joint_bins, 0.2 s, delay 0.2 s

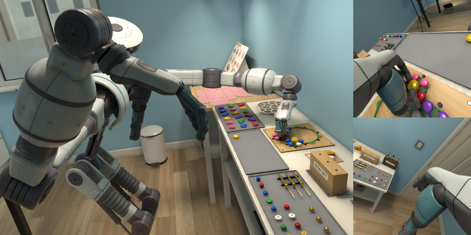R joints 16 82 65 97 87 -105 0, 475 -703 1300, 0 0 -100, 100 0 0, 119, tips 21 -14 152, 30 130 154, 6 130 155. L joints 107 25 -79 57 114 -83 -83, 853 80 880, 0 0 -100, 36 93 0, 13, tips 25 -34 134, 26 -79 135, 9 -56 79. Torso joints 409. Camera 611 -1231 1546, -19 91 -37, 98 15 -13

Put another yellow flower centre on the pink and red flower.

128 128 128 128 128 128 128 255 128 128 128 128 128 128 128 128 128 128 130 128 131 126 131 133 30 128 130 129 128 126 129 128 128 128 128
